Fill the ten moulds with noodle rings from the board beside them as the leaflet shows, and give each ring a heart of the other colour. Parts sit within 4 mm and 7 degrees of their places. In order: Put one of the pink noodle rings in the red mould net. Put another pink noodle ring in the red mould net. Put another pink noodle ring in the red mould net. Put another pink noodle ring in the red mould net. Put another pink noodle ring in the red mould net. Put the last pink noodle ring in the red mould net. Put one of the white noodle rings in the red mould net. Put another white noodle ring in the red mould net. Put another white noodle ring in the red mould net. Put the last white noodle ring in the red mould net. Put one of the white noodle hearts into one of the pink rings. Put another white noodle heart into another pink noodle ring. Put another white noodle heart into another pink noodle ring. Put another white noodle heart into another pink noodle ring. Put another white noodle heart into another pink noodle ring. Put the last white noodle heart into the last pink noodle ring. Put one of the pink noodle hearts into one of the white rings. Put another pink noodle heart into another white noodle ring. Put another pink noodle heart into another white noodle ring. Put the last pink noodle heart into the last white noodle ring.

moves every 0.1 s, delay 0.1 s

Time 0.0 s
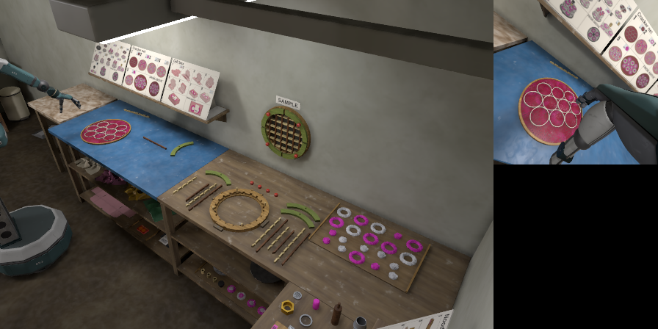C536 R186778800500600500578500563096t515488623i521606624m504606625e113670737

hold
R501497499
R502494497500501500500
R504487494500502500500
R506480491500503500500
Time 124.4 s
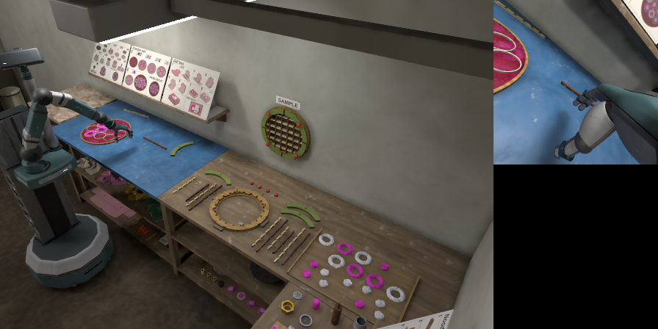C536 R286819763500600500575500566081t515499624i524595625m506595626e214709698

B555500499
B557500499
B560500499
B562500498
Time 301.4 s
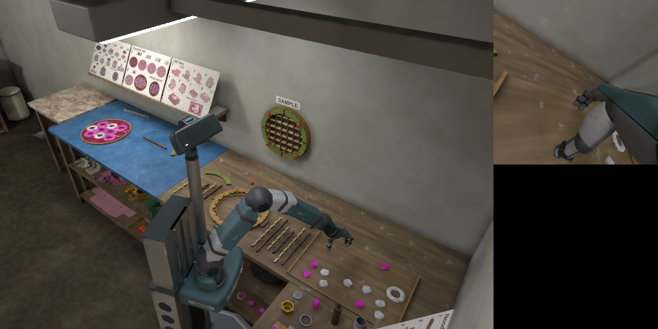C536 R603821528501600497595500532081t515499624i524594626m507595625e507719496

R539502462499507500500
R538502462499506499500
R537502462499506499500
R537502462499505499500
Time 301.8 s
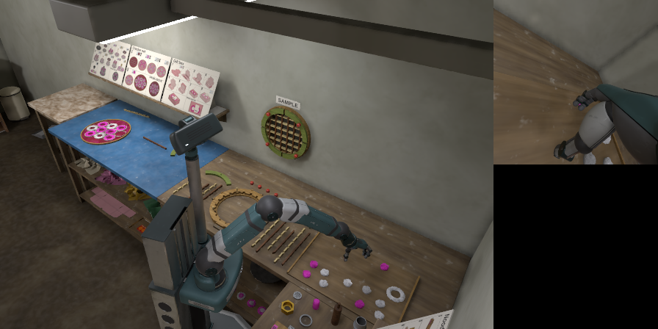C536 R620822512500600496597501522081t515499624i524594626m507595625e517726491

R538502462499505499500
R538502462499505499500
R538503462499505499500
R537504463499504499500
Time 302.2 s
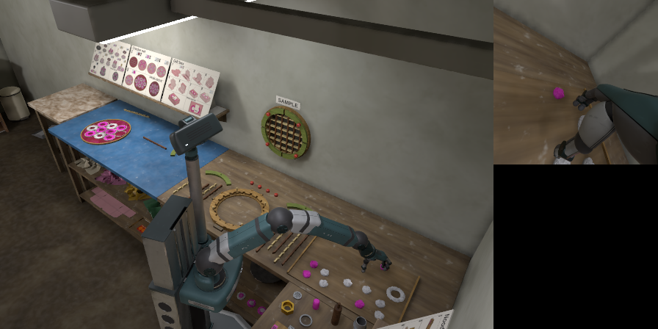C536 R637823497500600494599501515081t515499624i524594626m507595625e527738486

R535505464499504499500
R533505467499504499500
R528506472499503499500
R522507478499502499500
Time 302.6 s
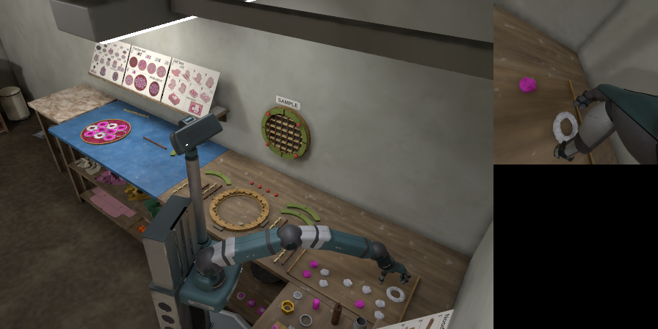C536 R651826483500600493600501509081t515499624i524594626m507595625e536756480

R514507486500502499500
R508507492
hold
hold
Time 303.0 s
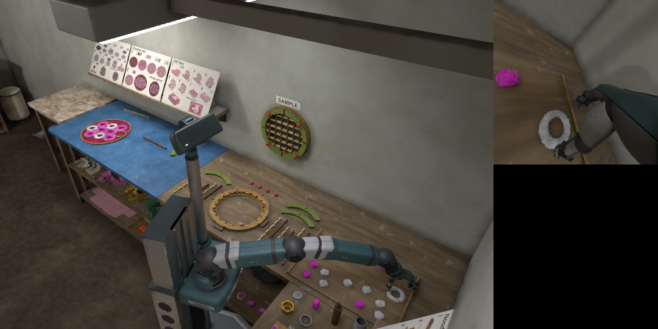C536 R656828479500600493600500508081t515499624i524594626m507595625e539766479

hold
hold
R499507501
R497513503
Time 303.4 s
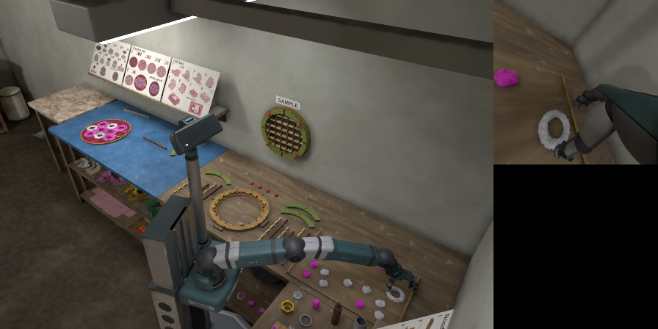C536 R655830480500600493600500508081t515499624i524594626m507595625e539765479

R497516504500499500500
R498516504
R498515503
R498512501
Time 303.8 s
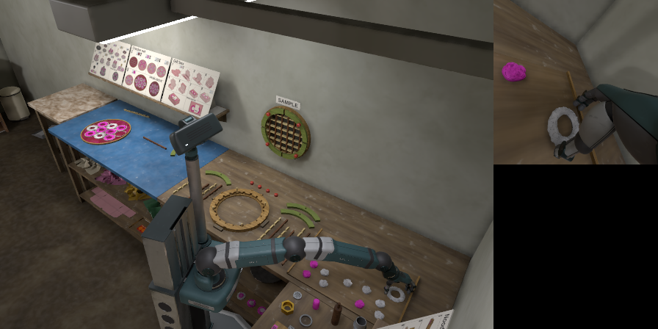C536 R654837481501600493600500508081t515499624i524594626m507595625e539766479

R500506500
R500504500
hold
hold
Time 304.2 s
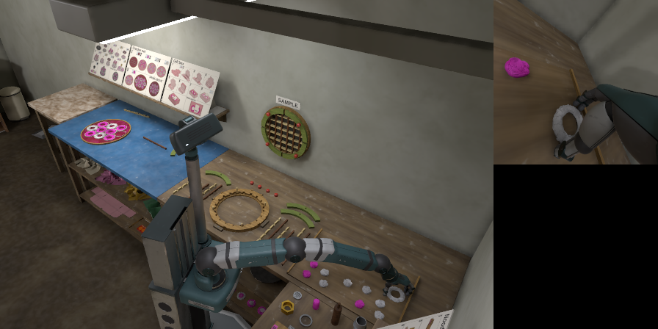C536 R654838481501600493600500508080t515499624i524594626m507595625e539766480

Rt500507501i500496500m500495500
hold
Rt500506500i500496500m500495500
Ri500496500m500495500
Rt500497500i500495500m499500500
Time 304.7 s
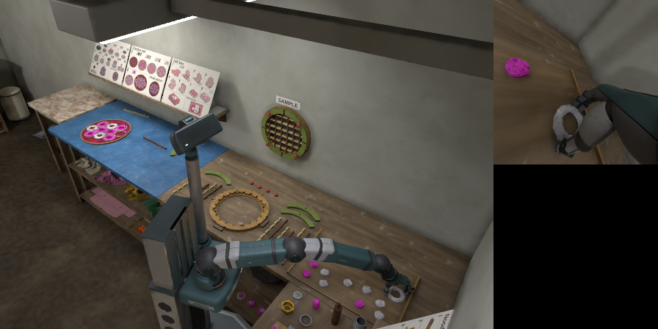C536 R654838481501600493600500508071t515505625i524591625m507591626e539766480

hold
Ri500495500m500501500
Rt500503500i500499500m500499500
Rt501507500i500498500m500496499
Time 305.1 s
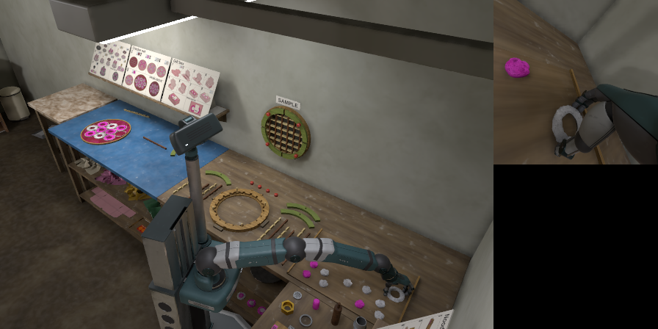C536 R654838481501600493600500508073t515501625i524587625m506590626e539766480

Rt501512500i499497500m500495499
R500499500i499495500m500495499
R500495500t500511500i499493500m500495500
R499488501m500494500
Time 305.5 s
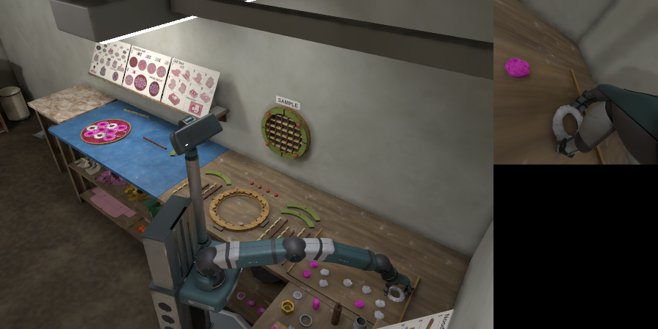C536 R654837481501600493600500508068t515505625i524587625m506588625e539766480

R494479505500499500500i500493500
R488473511500498500500
R478474521500497500500
R469480530500496500500
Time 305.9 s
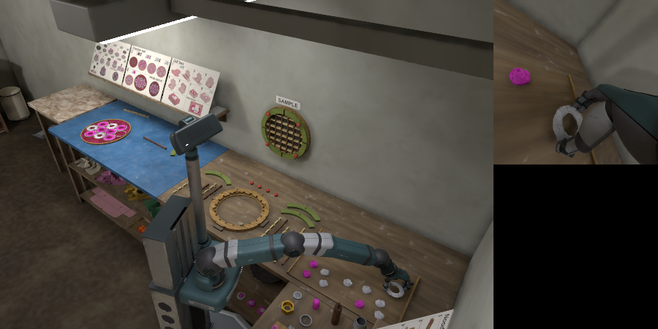C536 R649828486501600493599500511066t515505624i524586625m506587625e534752482

R463486535500495501500
R461490537500494501500
R462494538500493501500
R461496539500493501500
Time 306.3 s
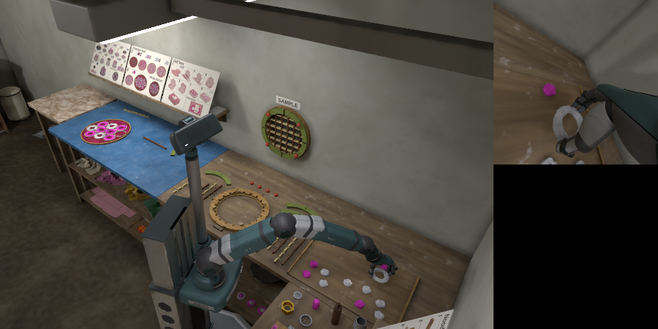C536 R634823499502600493598499519066t515505624i524586625m506586625e524734487

R461497539500493501500
R461497539500493501500
R461498539500493501500
R461498539500492501500
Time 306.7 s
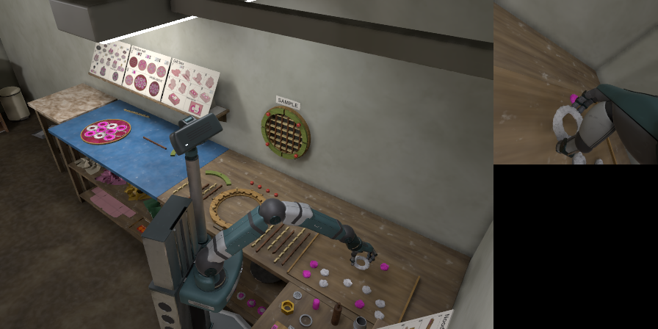C536 R617822515503600493596500529066t515505624i524586625m506586625e514723493

R461498539500492500500
R461498539500492500500
R460498540500491501500
R460497540500491501500
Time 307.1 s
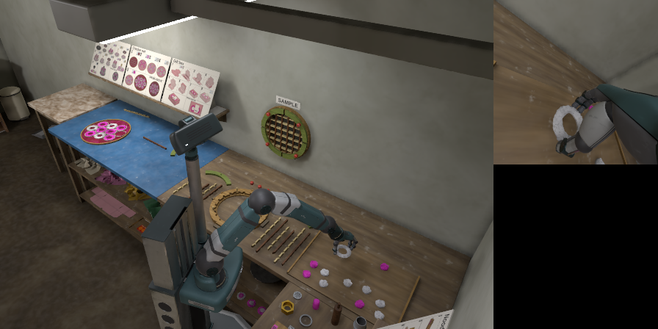C536 R598821533504600493591499543066t515505624i524586625m506586625e504716497

R461497540500491501500
R461497540500491501500
R460498540500490501500
R460498539500490500500
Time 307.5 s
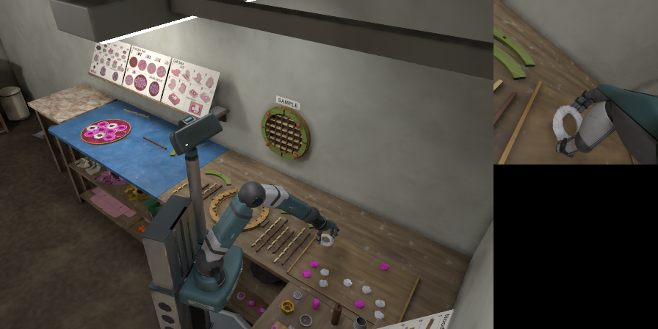C536 R583820547504600494585500553066t515505624i524586625m506586625e495712501

R461498538500490500500
R464498537500490501500
R469498532500492501500
R475498525501493500500
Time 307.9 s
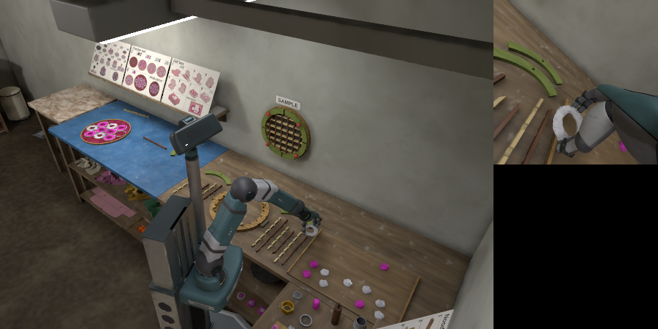C536 R567819562505600494575500566066t515505624i524586625m506586625e489710504

R481499518501495500500
R488499512500497501500
R494499507
hold
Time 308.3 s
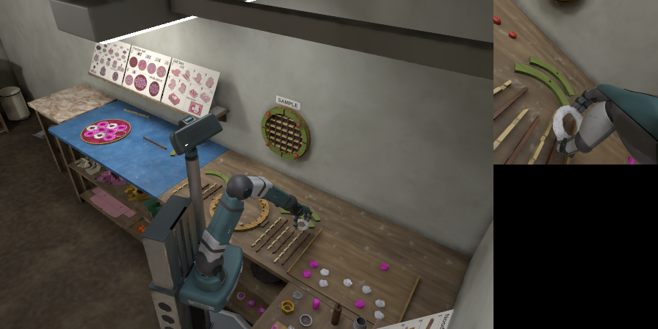C536 R560819568505600494571500570066t515505624i524586625m506586625e487709505

hold
hold
B497500496
B487500485
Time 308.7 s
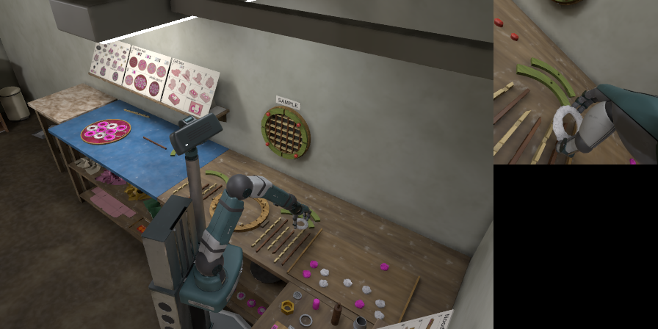C536 R560819568504600495572501570066t515505624i524586625m506586625e486709506

B472501468
R498499499 B459502453
R499499499 B449503443
B444503437
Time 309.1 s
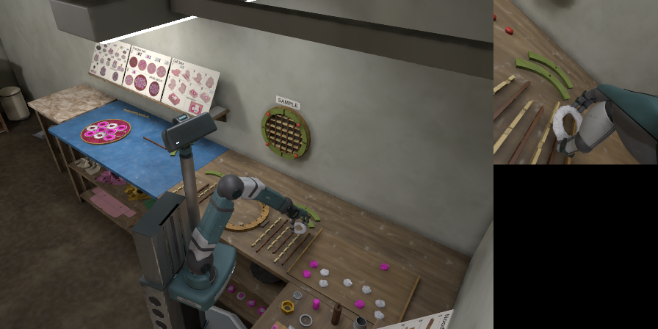C536 R554819558504600494580501560066t515505624i524586625m506586625e474709505

B441503434
R500500499 B442503435
B448503440
B458502452
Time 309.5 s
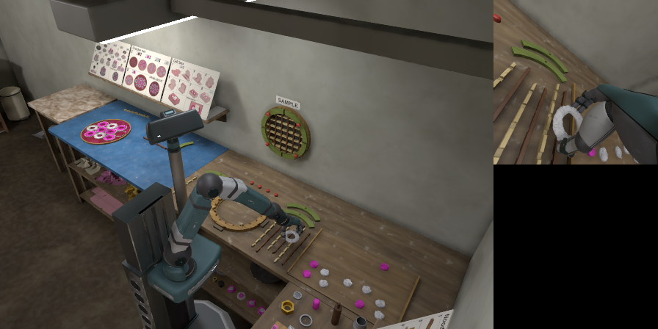C536 R542819543503600493591500542066t515505624i524586625m506586625e454709508

B470501467
R501500501 B484501483
hold
R501501500
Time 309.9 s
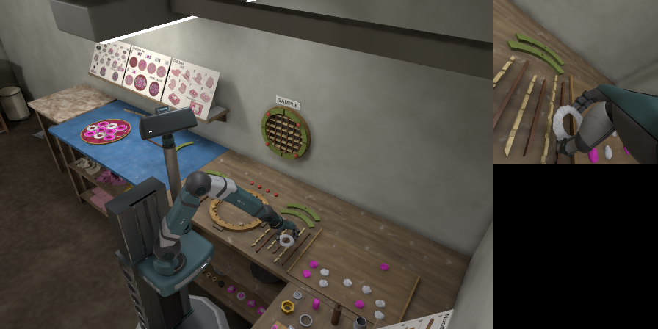C536 R539819541502600493593500538066t515505624i524586625m506586625e448709511

hold
hold
hold
B500500500
B499500500
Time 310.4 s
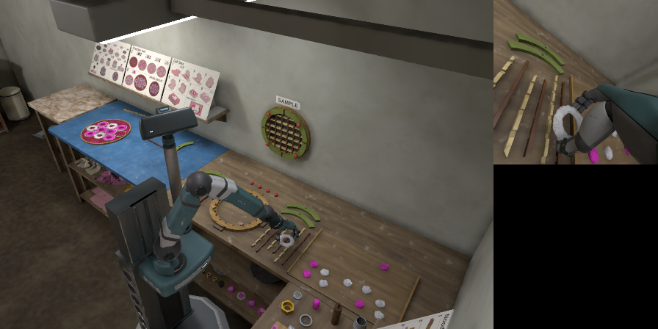C536 R539819541502600493593501538066t515505624i524586625m506586625e448709511

B496500500
B492500500
B487500501
B483500501
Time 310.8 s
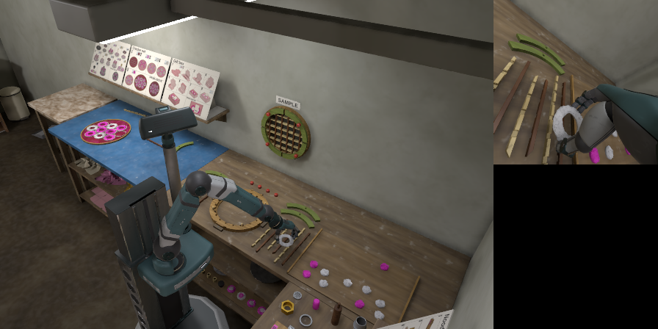C536 R538819542502600493593501538066t515505624i524586625m506586625e446709513

B479500502
B475500502
B471500502
B467500502
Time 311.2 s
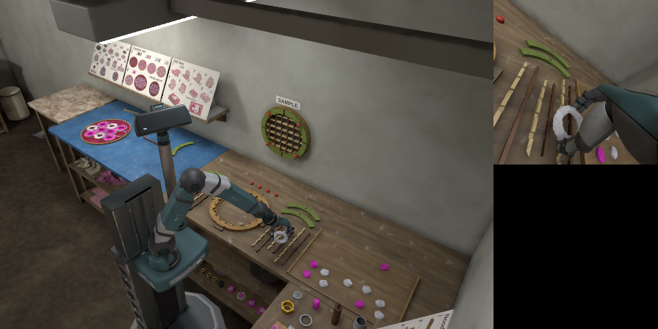C536 R530819549502600493593501538066t515505624i524586625m506586625e438709519

B464500502
B460500502
B456500502
B453500501
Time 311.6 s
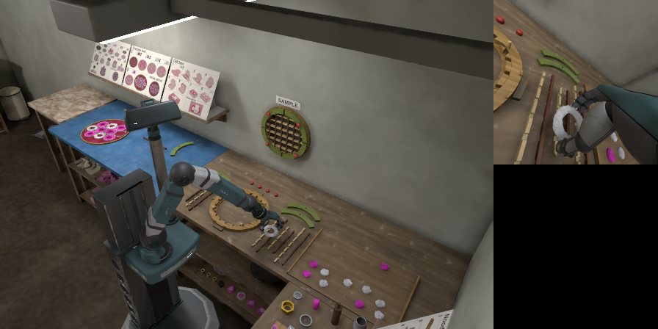C536 R518819560502600493592501538066t515505624i524586625m506586625e424709531

B450500501
B446500501
B443500501
B441500501
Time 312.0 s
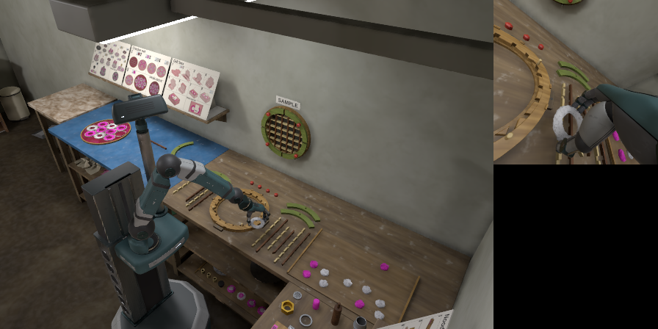C536 R500819575502600493592501538066t515505624i524586625m506586625e407709546

B438500502
B436500502
B434500502
B432500501
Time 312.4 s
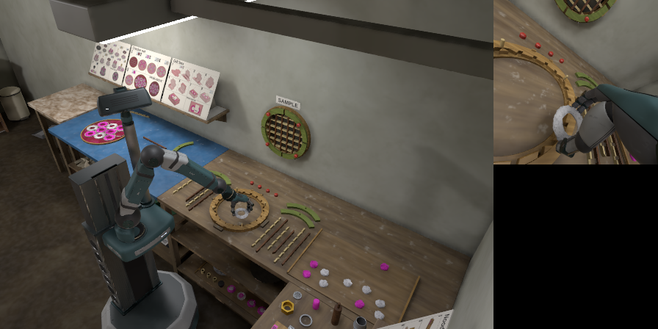C536 R479819593502600493592500539066t515505624i524586625m506586625e385709564

B430500501
B429500501
B427500502
B426499502
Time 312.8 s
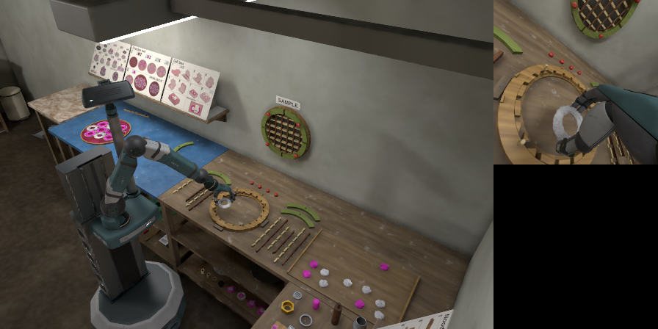C536 R453819615502600493592501539066t515505624i524586625m506586625e362709583

B425499502
B425500500
B424500499
B424500501
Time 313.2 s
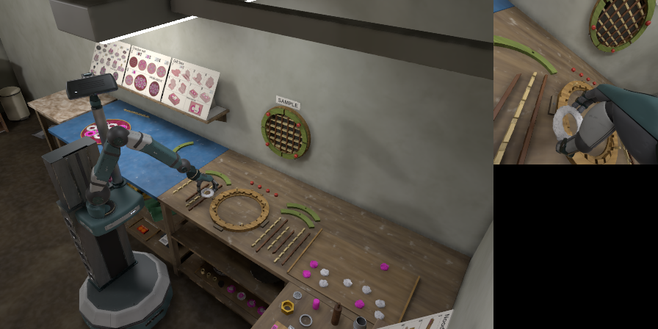C536 R430819634502600493592500539066t515505624i524586625m506586625e336709604

B424500502
B425500501
B425500502
B426500502
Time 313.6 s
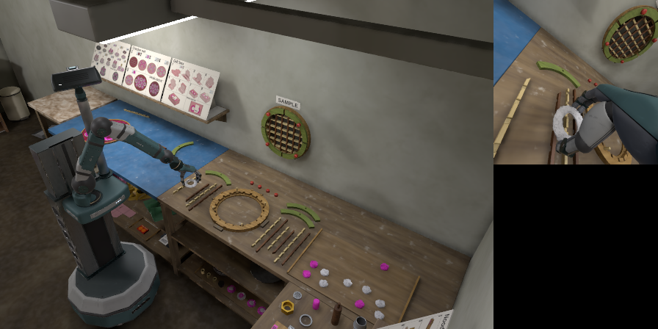C536 R404819655502600493592500540066t515505624i524586625m506586625e310709625

B427500502
B428500501
B429500501
B431500501
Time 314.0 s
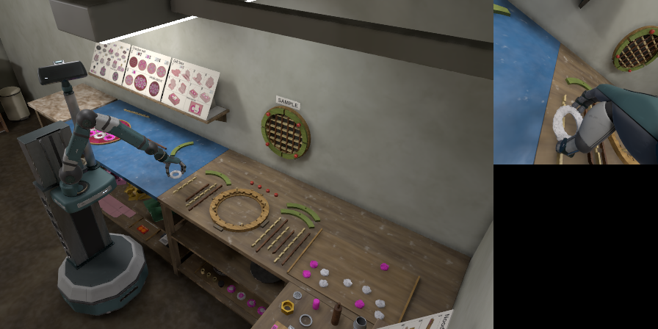C536 R376819678502600493592500540066t515505624i524586625m506586625e286709645

B433500502
B435500502
B438500501
B441500501
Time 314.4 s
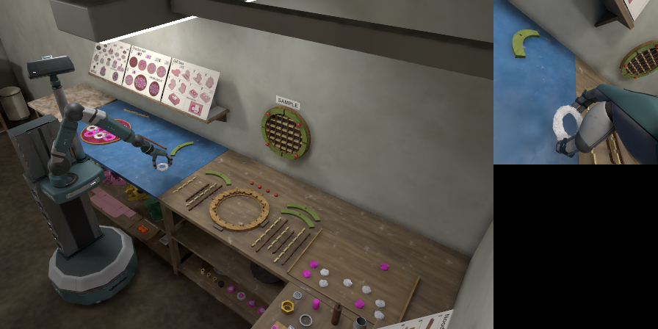C536 R354819696503600493591500541066t515505624i524586625m506586625e264709663

B443500501
B445500501
B449500501
B452500501
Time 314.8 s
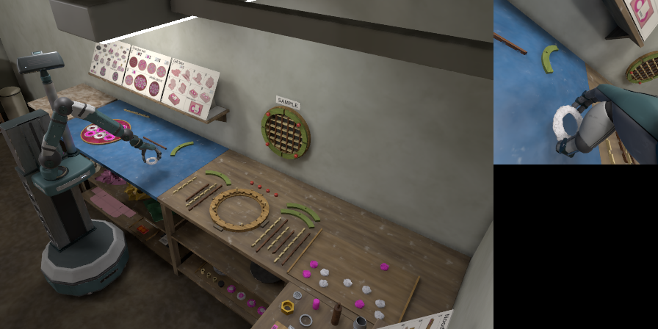C536 R337819710503600493591500541066t515505624i524586625m506586625e245709678

B455500501
B459500501
B463500501
B466500501
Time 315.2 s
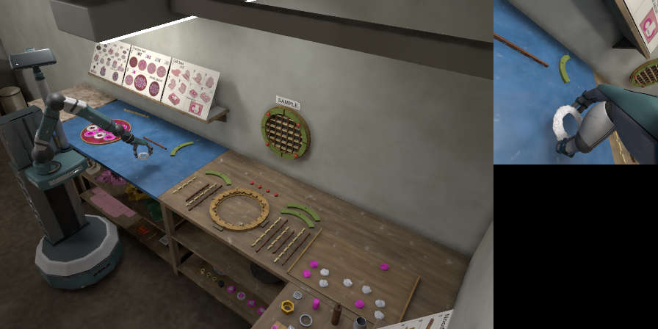C536 R322819722503600493591500541066t515505624i524586625m506586625e231709689

B470500501
B474500501
B478500500
B481500500
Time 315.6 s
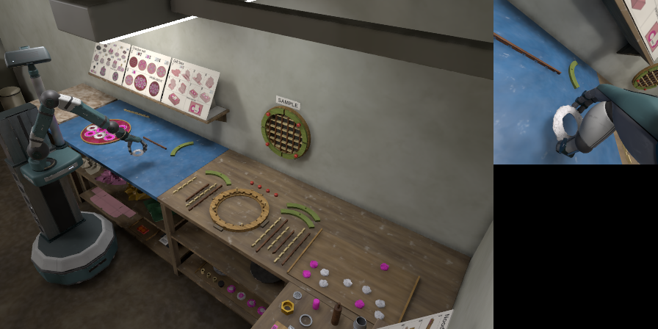C536 R312819730503600493591500541066t515505624i524586625m506586625e221709697

B486500500
B490500500
B495500499
hold
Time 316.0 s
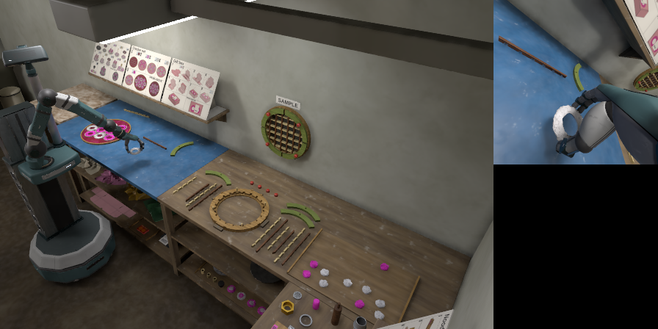C536 R308819734503600493591500541066t515505624i524586625m506586625e218709700

hold
hold
hold
R497500505500499500500
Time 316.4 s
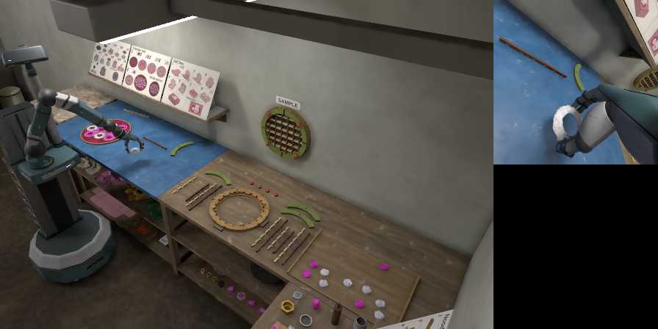C536 R308819734503600493591500541066t515505624i524586625m506586625e218709700

R493501511500497500500
R488501521500495499500
R483501530500493499500
R478502539500491500500
